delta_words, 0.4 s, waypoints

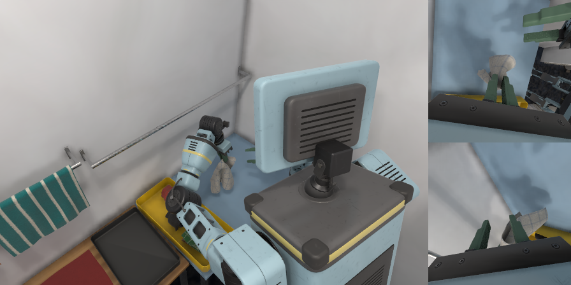R 182 900 840, -73 54 43, 20 76 -61, 41. L 62 867 792, 28 96 5, 68 -17 -71, 10. Base. Camera 1099, 2 70 72, 100 -2 0

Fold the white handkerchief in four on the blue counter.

R down 1 tipnear 1 cw 1 tipleft 1 L right 1 up 1 away 3 tipaway 1 cw 2 close 4 B500500500
